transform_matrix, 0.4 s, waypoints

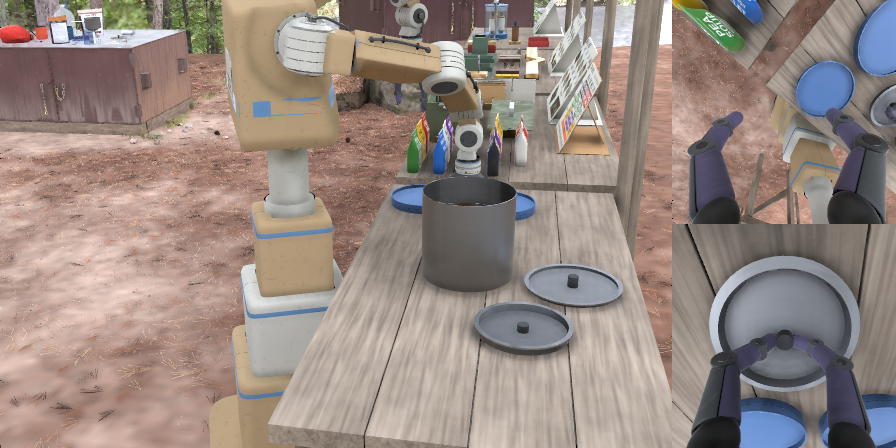R 418 -113 18, 0 0 -100, -82 57 0, 15, tips 0 -15 145, 0 17 146. L 390 280 253, -1 0 -100, 35 -94 0, 99, tips 0 58 146, 0 -57 147. Base. Camera -199 -1787 722, 16 92 -36, 98 -19 -3
right matrix: -0.573 -0.820 -0.003 0.418 -0.820 0.573 0.000 -0.113 0.002 0.003 -1.000 0.018; gripper: 0.015; thumb: 0.000 -0.015 0.145; index: 0.000 0.017 0.146
left matrix: 0.939 0.345 -0.005 0.390 0.345 -0.939 -0.002 0.280 -0.006 0.000 -1.000 0.253; gripper: 0.099; thumb: 0.000 0.058 0.146; index: 0.000 -0.057 0.147
base: 0.000 0.000 0.000

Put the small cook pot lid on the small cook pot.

right matrix: -0.574 -0.819 -0.005 0.418 -0.819 0.574 0.001 -0.112 0.002 0.005 -1.000 0.026; gripper: 0.000; thumb: 0.000 -0.001 0.139; index: 0.000 -0.004 0.137
left matrix: 0.939 0.345 -0.004 0.390 0.345 -0.939 -0.002 0.280 -0.005 0.000 -1.000 0.253; index: 0.000 -0.058 0.147
base: 0.000 0.000 0.001
